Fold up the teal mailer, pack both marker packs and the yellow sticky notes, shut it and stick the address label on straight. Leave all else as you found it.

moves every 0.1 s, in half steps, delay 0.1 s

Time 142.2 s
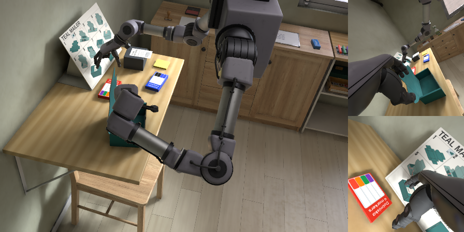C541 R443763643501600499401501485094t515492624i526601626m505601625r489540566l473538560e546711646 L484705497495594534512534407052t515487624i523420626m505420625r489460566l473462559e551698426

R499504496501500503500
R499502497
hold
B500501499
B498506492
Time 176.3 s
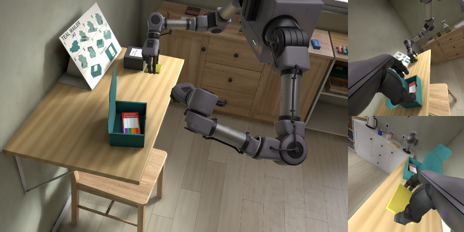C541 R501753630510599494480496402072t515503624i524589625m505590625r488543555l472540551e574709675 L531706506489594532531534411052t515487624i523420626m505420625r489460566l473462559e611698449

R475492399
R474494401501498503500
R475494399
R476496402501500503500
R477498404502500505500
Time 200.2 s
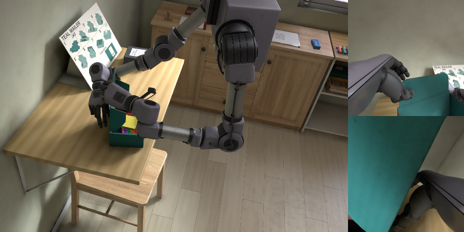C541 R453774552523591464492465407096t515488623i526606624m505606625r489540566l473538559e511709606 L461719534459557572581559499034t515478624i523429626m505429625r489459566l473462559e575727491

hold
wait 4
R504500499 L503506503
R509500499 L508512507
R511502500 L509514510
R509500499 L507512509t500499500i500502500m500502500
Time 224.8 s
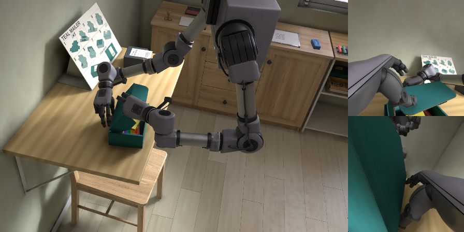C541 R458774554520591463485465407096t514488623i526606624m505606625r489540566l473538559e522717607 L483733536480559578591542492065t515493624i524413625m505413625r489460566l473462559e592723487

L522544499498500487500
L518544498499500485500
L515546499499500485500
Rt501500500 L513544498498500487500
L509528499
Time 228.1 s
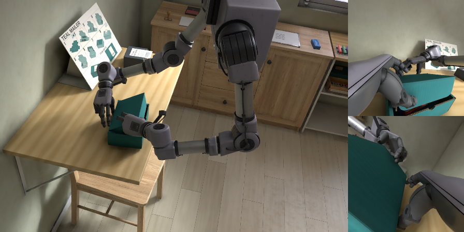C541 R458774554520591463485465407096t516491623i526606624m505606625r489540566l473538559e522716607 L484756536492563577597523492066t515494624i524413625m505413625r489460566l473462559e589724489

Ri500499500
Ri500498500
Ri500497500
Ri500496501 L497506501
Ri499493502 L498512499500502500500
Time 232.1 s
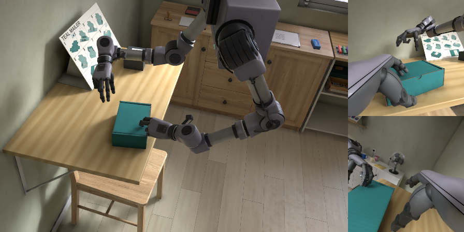C541 R456746561520591463485465407096t516488623i526605625m505606625r489540566l473538559e524718612 L505768540472575560592540494066t514494624i524413625m505413625r489460566l473462559e613713509

hold
hold
L500506500
L500508500
L500510500m500501500
L500512500
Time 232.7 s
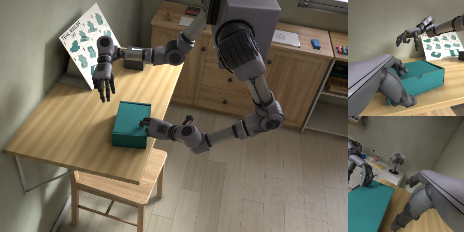C541 R457746561520591463485465407096t516488623i526605625m505606625r489540566l473538559e524718612 L505768540471574560591540494066t515494624i524413625m505412625r489460566l473462559e613713509

L500512500
Lm500503501
hold
hold
L500502500m500504501
L500492500
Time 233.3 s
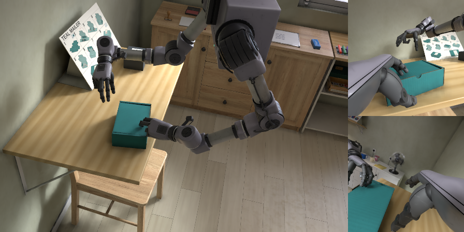C541 R456746561520591463485465407096t516488623i526605625m505606625r489540566l473538559e524718612 L505768540470574560591541494066t515494624i524413625m505411625r489460566l473462559e612713510

L502482501m500504501
L505470498m500501500
L515450488m500498500
L523438478
L517458483
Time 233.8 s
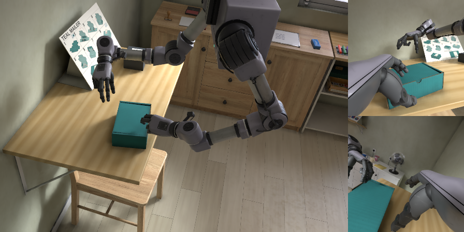C541 R456746561520591463485465407096t516488623i526605625m505606625r489540566l473538559e524718612 L506761539472575560592539494065t515494625i524413625m505415626r489460566l473462559e616711507

L506484496
hold
hold
R511484540483504511500 L491482484499514508500
R519470582466508524500 L482462468498526516500t500502500i500498500m500498500
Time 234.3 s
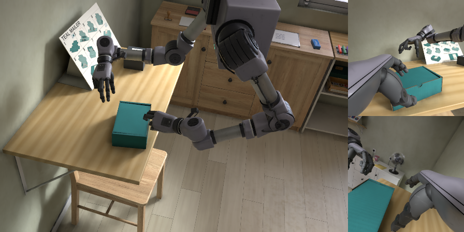C541 R456746561520591463485465407096t516488623i526605625m505606625r489540566l473538559e524718612 L508756537472575560592539494065t515494625i524413625m505413626r489460566l473462559e619709504

R526476603457514529500 L479454465496532518500t500505500i501495500m500494500
R529486608457518531500t499501500i500498500m500498500 L477452464496532518500t500508500i501491500m500491500
R530494609461524531500t499505501i499494501m500494500 L477452464494532517500t501510500i501490500m500490500
R529496608464528529500t500508501i499492500m500491500 L476452466492532516500t501511499i501491500m500489499
R527498606467530526500t500510501i499493499m500490500 L476452466492532516500t500511498i501490499m500489499
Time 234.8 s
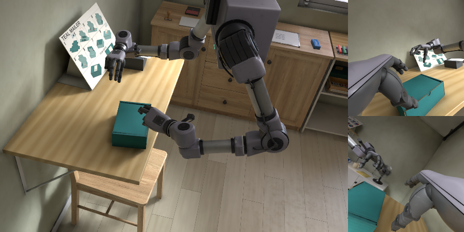C541 R462740586490574433487433427096t515490624i525599626m505604625r489540566l473538559e544722634 L503744527478573564579552468083t515502625i525404625m505404626r489460566l473462559e609714478

R529502608470534525500t500510500m500490500 L475450463490532516500i501494500
R529504602475536523500t500510500i500495499m500489500 L477452464488530515500t500504499i500497499
R529504602478540520500t500510500i499493500m500489500 L476450466486530514500
R528504604482542515500t500511500i499490500m500489500 L476448466483530513500
R527504601486544510500t500511500i499489500m500489500 L476448466481530512500
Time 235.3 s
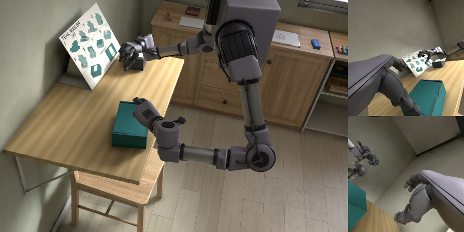C541 R468738614453549426485413452067t515506624i524589625m505587625r489540566l473538559e565719648 L497730518486577562557557441096t515512623i526395624m505394625r489460566l473462559e592711454

R527504601489544507500t500510500i499489500m500489500 L475448463481528512500
R527504601490544503500t500510500i499489500m500489500 L475448463479528510500
R527506601494544498500t500509500i499489500m500489500 L475444463478526509500
R524506598496544492500t500510500i499495500m500495500 L474446465475524510500
R524506598498542487500t500503500i500495500m500496500 L474446465473524509500
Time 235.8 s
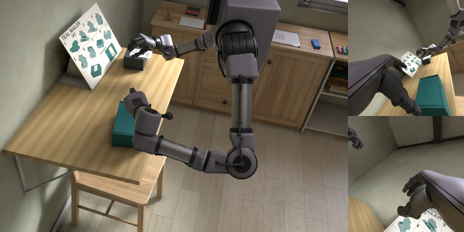C541 R474739642426540446473409470034t515522625i523571626m505569625r489540566l473538559e583710658 L490716507492587549533548419096t515513623i526395624m505393625r489460566l473462559e571703437

R523508600501540481500t500504500i500496500m500498500 L476446466474522507500
R520518597502538477500t500503499i500497499m500497499 L486466480482512504500
R520524586503532475500t501513497i499494498m500494498r500500498l500500498 L496490494
R513518552502520484500t500501500i500499500m500500501r500500501l500500501 L500500500
Rt500505499i500497500m500498500r500500499l500500499
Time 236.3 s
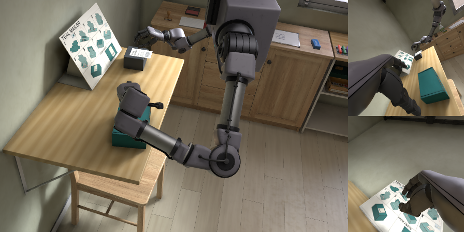C541 R480743669420554473449416483018t515531624i522564624m505563624r489540565l473538559e594693672 L486706500493594533518534408096t515513623i526395624m505393625r489460566l473462559e558698433

R499502502t499495501i500502501m500503501r500500501l500500501
hold
Rt500496501
hold
hold
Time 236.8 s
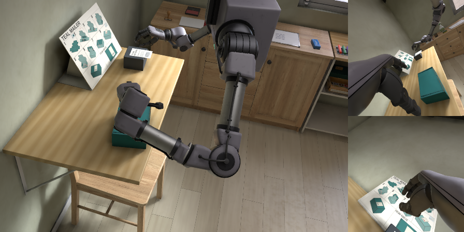C541 R480744671421556476446417484021t515529624i522565625m505565625r489540566l473538559e594691673 L486706500493594533518534408096t515513623i526395624m505393625r489460566l473462559e557698433

B502502494
B507506481
B514512465
B520517450
B524521439
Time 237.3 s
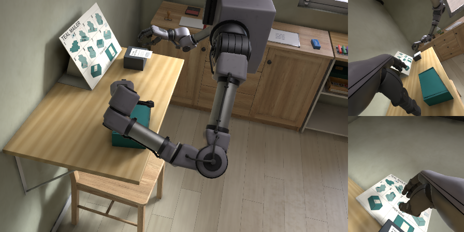C541 R485744675419556482445417488021t515529624i522565625m505565625r489540566l473538559e598691670 L478706503496594534511534407096t515513623i526395624m505393625r489460566l473462559e548698432

B527522434
B527521434
B526521436
B522518445
B517514458
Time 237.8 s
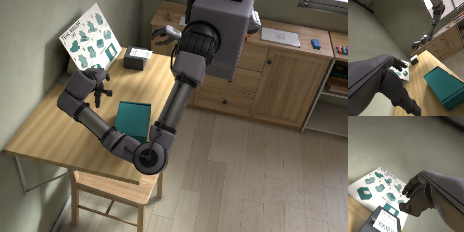C541 R502744682417556502444417502021t515529624i522565625m505565625r489540566l473538559e610691650 L454706517504594534488534407096t515513623i526395624m505393625r489460566l473462559e505698431

B510508474
hold
hold
hold
hold
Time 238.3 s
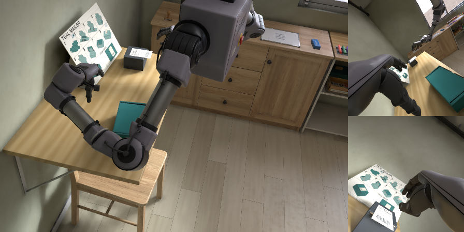C541 R507744683417556507444417505021t515529624i522565625m505565625r489540566l473538559e614691643 L449706522506594533482534408096t515513623i526395624m505393625r489460566l473462559e490698434

hold
hold
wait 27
R498540499506504502500
R494580500508508503500
R483596494
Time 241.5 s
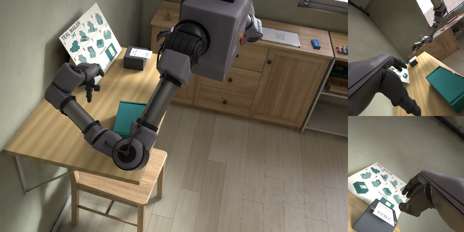C541 R507750684417555511445417504021t515529624i522565625m505565625r489540566l473538559e612696639 L449706522506594533482534408096t515513623i526395624m505393625r489460566l473462559e490698434

R477584500496500499500
R471558502
R469532504497498497500
R471514504497498497500
R475504506
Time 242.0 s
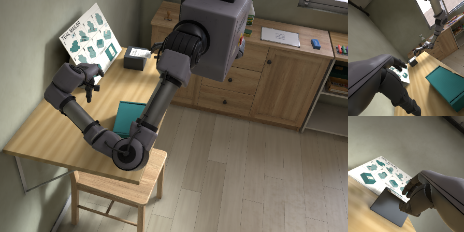C541 R500766683417556510445417506021t515529624i522565625m505565625r489540566l473538559e594714629 L448706522506594533482534408096t515513623i526395624m505393625r489460566l473462559e490698434

R480500503
R484500503
R491500501
hold
hold
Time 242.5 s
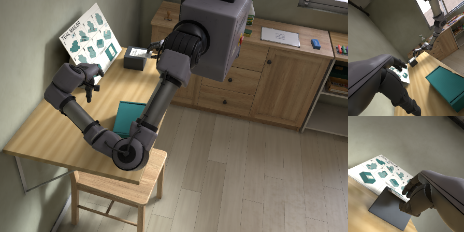C541 R495767684418556509444417506021t515529624i522565625m505565625r489540566l473538559e589716630 L448706522506594533482534408096t515513623i526395624m505393625r489460566l473462559e490698434

Rt500502500i500499500m500498500
Rt500505500i500495500m500495500
Rt500505500m500495500
Rt500505500i500495500m500495500
Rt500504500i500495500m500495500
Rt500504500i500495500m500495500
Rt500504500i499495500m500495500
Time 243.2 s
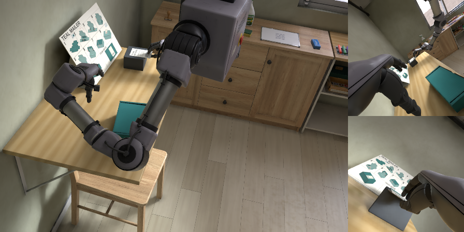C541 R496767684418556509444417506008t515535624i521558625m505558625r489540566l473538559e589715630 L448706522506594533482534408096t515513623i526395624m505393625r489460566l473462559e490698434

Rt500504500i499495500m500495500
Rt500505500i500495500m500499500
Rt500504499i500498499m500498499
Rt501509497i500497498m500496498r500500498l500500498
Rt501512495i500495497m500494497r500500497
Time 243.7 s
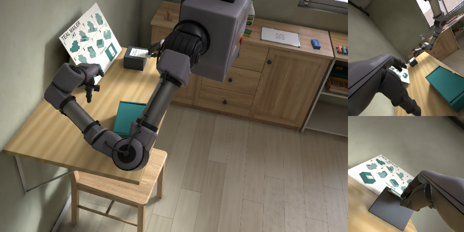C541 R496766684418556509444417506002t515538625i521554626m505554626r489540566l473538559e589715630 L449706522506594533482534408096t515513623i526395624m505393625r489460566l473462559e490698434

Rt501511496r500500497l500500497
Rm500494497r500500497
Rt501508497r500500497l500500498
Rr500500497l500500498
hold
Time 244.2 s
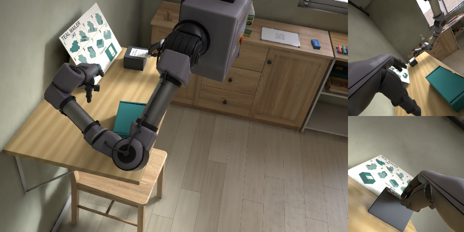C541 R496766684418556509445417506000t515540624i521554625m505554626r489540561l473538556e589715630 L448706522506594533482534408096t515513623i526395624m505393625r489460566l473462559e490698434

Rm500494497r500501497l500501498
hold
R502496501r500501498l500501498
R503488499
R506482500t501508497i500494498r500501499l500501498
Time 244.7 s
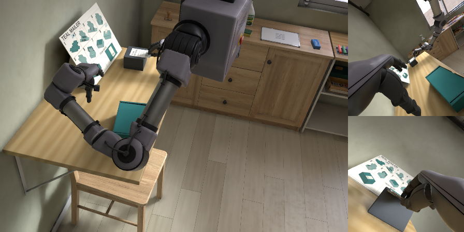C541 R495766684418556509445417506000t515540624i521554625m505554625r488541558l473539553e590715630 L448706522506594533482534408096t515513623i526395624m505393625r489460566l473462559e490698434

R511476500
R513468498
R511458498r500501499l500501499
R515448499
R522436499
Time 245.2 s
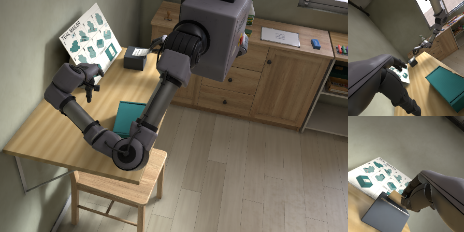C541 R498758684418556509444417506000t515541623i521553625m505552624r488542556l472540551e599710632 L448706522506594533482534408096t515513623i526395624m505393625r489460566l473462559e490698434

R524430498
R518432496
R489436490501500503500
R451444482502498505500
R423456476504496506500
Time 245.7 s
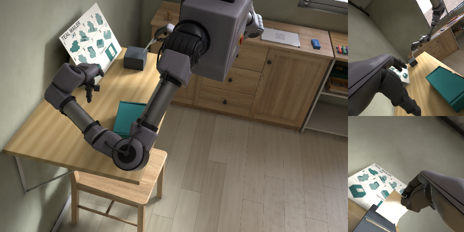C541 R501740683418556509444417506000t515541623i521553625m505552624r488543556l472540550e613691644 L449706522506594534482534408096t515513623i526395624m505393625r489460566l473462559e490698434

R412472474505496504500
R405484474501496503500
R405494474500496500500
R405500474500496500500
R405504474498496499500
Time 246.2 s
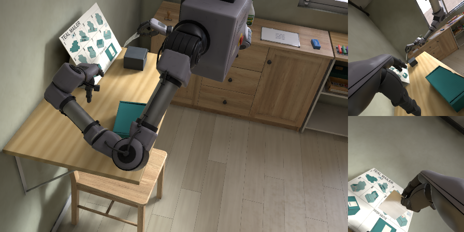C541 R478733676416553508446416502000t515541623i521553625m505552624r488543556l472540550e599708636 L449706522506594533482534408096t515513623i526395624m505393625r489460566l473462559e490698434

R404508471497496497500
R406516472497496497500
R410530473497496497500
R421542478497496497500
R449534483497496497500
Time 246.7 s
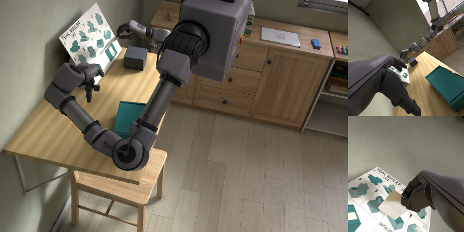C541 R452736669417555505445416502000t515541623i521553625m505552624r488543556l472540550e572721627 L448706522506594533482534408096t515513623i526395624m505393625r489460566l473462559e490698434

R479516492
hold
hold
hold
hold
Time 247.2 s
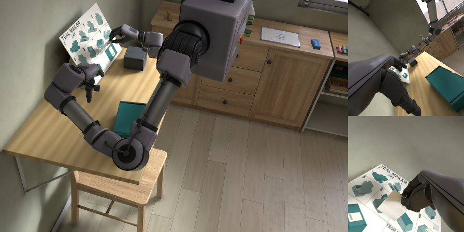C541 R445740667417556503444417502000t515541623i521553625m505552624r488543556l472540550e564722625 L449706522506594533482534408096t515513623i526395624m505393625r489460566l473462559e490698434

hold
hold
hold
hold
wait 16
Rt501507498i500494498m500497499
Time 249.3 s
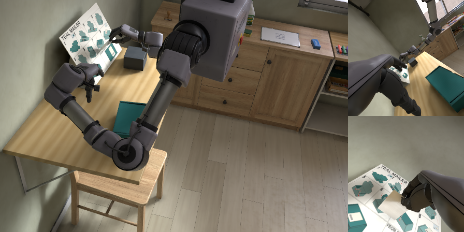C541 R445741667417556503444417502000t515541623i521553625m505552624r488543556l472540550e564722625 L448706522506594533482534408096t515513623i526395624m505393625r489460566l473462559e490698434

hold
hold
B498502500
B494506500
B488513500
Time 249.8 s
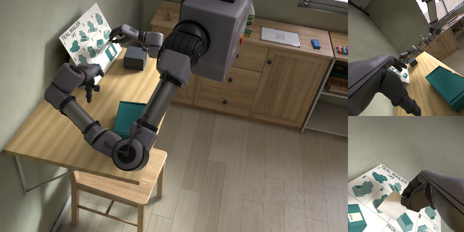C541 R446740666417556503444417502000t515541624i521552625m505552625r488543556l472540550e564722624 L449706522506594533482534408096t515513623i526395624m505393625r489460566l473462559e490698433

B483520500
R501502496 B477527500
B472532500
B467538499
B463542499
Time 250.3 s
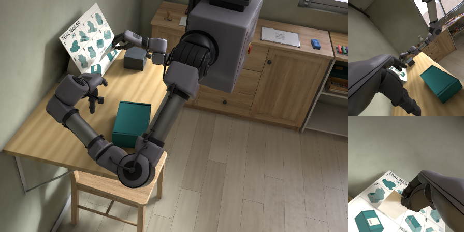C541 R452740649417556503444417502000t515541624i521552625m505552625r488543556l472540550e570722610 L455706505506594533482534408096t515513623i526395624m505393625r489460566l473462559e496698419

B460545499
B458548499
B456550499
B455551500
B455553500
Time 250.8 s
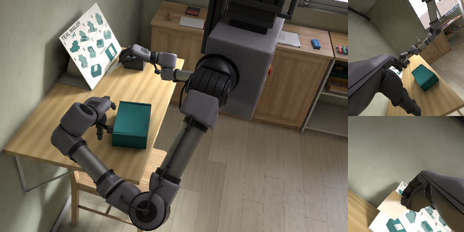C541 R464740617417556503444417502000t515541624i521552625m505552625r488543556l472540550e582722578 L467706473506594533482534408096t515513623i526395624m505393625r489460566l473462559e507698388

B455552499
B456550499
B458547499
B461545499
B465541500
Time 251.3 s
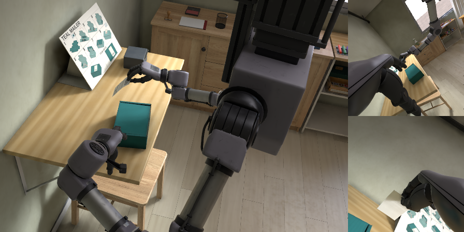C541 R477741582417556503444417502000t515541624i521552625m505552625r488543556l472540550e594722543 L479706438506594533482534408096t515513623i526395624m505393625r489460566l473462559e519698352

B468537500
B472531499
B477526499
B483520500
B489514500
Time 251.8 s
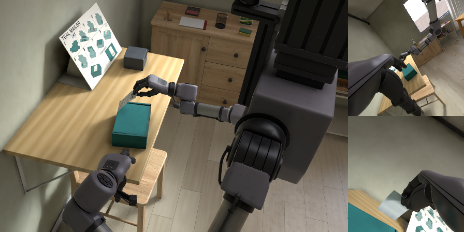C541 R486741561417556503444417502000t515541624i521552625m505552625r488543556l472540550e603722519 L487706416506594533482534408096t515513623i526395624m505393625r489460566l473462559e528698329

B494507500
hold
hold
hold
hold
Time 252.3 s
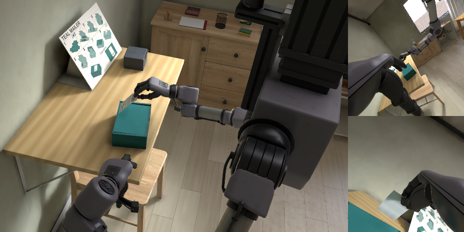C541 R486740558417556503444417502000t515541624i521552625m505552625r488543556l472540550e605722515 L488706413506594533482534408096t515513623i526395624m505393625r489460566l473462559e529698324

hold
hold
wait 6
R504506495502496501500
R508512490506494500500
R507516494504496499500
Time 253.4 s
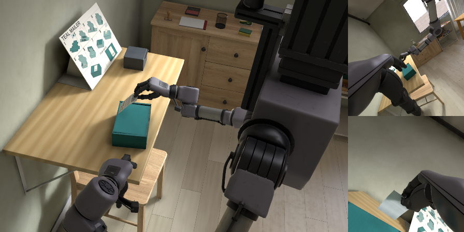C541 R487741557417556503444417501000t515541624i521552625m505552625r488543556l472540550e605722515 L488706413506594533482534408096t515513623i526395624m505393625r489460566l473462559e529698324

R501518498
R498516499500498500500
R500516500
R502514501
R502512501
